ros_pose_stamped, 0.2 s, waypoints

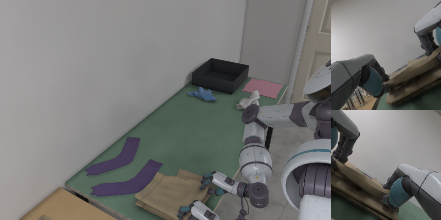R 495 0 887, 73 -2 -69, 69 0 73, 2, tips 22 39 153, 30 61 155, 6 62 154. L 492 189 892, 73 -1 -68, -68 -1 -73, 0, tips 21 -41 154, 31 -61 155, 4 -62 154. Base. Camera 108 902 1905, 47 -71 -52, -84 -54 -2
right_pose: {position: {x: 0.4950, y: 0.0004, z: 0.8875}, orientation: {x: 0.652, y: 0.646, z: 0.275, w: 0.286}}
right_gripper: {position: 0.0018}
right_thumb: {thumb_x: 0.0220, thumb_y: 0.0394, thumb_z: 0.1530}
right_index: {index_x: 0.0303, index_y: 0.0614, index_z: 0.1546}
right_middle: {middle_x: 0.0064, middle_y: 0.0618, middle_z: 0.1543}
left_pose: {position: {x: 0.4919, y: 0.1889, z: 0.8923}, orientation: {x: -0.650, y: 0.648, z: -0.285, w: 0.277}}
left_gripper: {position: 0.0004}
left_thumb: {thumb_x: 0.0207, thumb_y: -0.0408, thumb_z: 0.1537}
left_index: {index_x: 0.0306, index_y: -0.0612, index_z: 0.1545}
left_middle: {middle_x: 0.0043, middle_y: -0.0621, middle_z: 0.1537}
base: {forward: 0.0000, left: 0.0000, turn_left: 0.000}

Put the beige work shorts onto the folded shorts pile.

right_pose: {position: {x: 0.4892, y: -0.0002, z: 0.8861}, orientation: {x: 0.650, y: 0.643, z: 0.280, w: 0.292}}
right_gripper: {position: 0.0000}
right_thumb: {thumb_x: 0.0256, thumb_y: 0.0758, thumb_z: 0.1383}
right_index: {index_x: 0.0279, index_y: 0.0370, index_z: 0.1426}
right_middle: {middle_x: 0.0070, middle_y: 0.0506, middle_z: 0.1480}
left_pose: {position: {x: 0.4855, y: 0.1904, z: 0.8915}, orientation: {x: -0.648, y: 0.646, z: -0.290, w: 0.282}}
left_gripper: {position: 0.0000}
left_thumb: {thumb_x: 0.0258, thumb_y: -0.0796, thumb_z: 0.1373}
left_index: {index_x: 0.0276, index_y: -0.0362, index_z: 0.1423}
left_middle: {middle_x: 0.0065, middle_y: -0.0514, middle_z: 0.1477}
base: {forward: -0.0001, left: -0.0001, turn_left: 0.000}
